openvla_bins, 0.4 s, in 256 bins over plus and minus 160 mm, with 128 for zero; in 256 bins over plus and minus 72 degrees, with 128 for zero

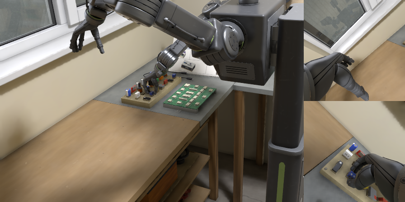R -1 -44 1769, 8 89 44, -85 -16 49, 23, tips 13 22 104, 20 57 105, 5 58 105, -8 34 56, -18 33 50. L -206 -172 1243, 9 89 44, 86 16 -49, 81, tips 13 10 103, 18 -89 104, 3 -90 105, -11 -90 102, -24 -88 86. Base. Camera 796, -9 -89 -44

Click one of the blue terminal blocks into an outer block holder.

128 128 128 128 128 128 43 128 132 128 128 123 128 128 125 128 128 128 128 128 128 128 128 128 128 128 128 128 255 128 128 128 128 128 128 128 128 128 128 128 128 128 128 128 128 128 128
